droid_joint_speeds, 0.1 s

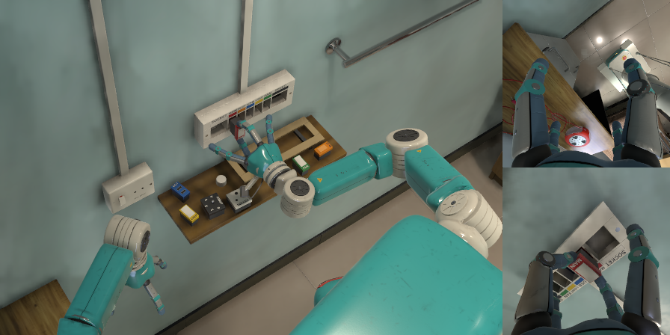R joints 46 44 -61 118 -29 -87 86, 560 -222 201, 98 -21 -1, 1 -1 100, 38, tips 0 -26 122, 76 0 122, 0 26 122, -81 0 120. L joints 78 47 -73 95 -92 86 -27, 477 175 109, 0 0 -100, 0 -100 0, 126, tips 0 73 123, 73 0 123, 0 -73 123, -73 0 123. Torso joints 506. Base. Camera -76 517 1431, 37 -45 -81, -73 -68 5

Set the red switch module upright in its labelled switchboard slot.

[0.02, -0.01, 0.02, -0.10, 0.02, 0.09, 0.02, 0.81, 0.000, 0.000, 0.000, 0.000, 0.000, 0.000, 0.000, 0.000, 0.000, 0.000, 0.000, 0.000, 0.00, 0.00, 0.00, 0.00, 0.00, 0.00, 0.00, 0.00, 0.000, 0.000, 0.000, 0.000, 0.000, 0.000, 0.000, 0.000, 0.000, 0.000, 0.000, 0.000, 0.000, 0.000, 0.000, 0.00]
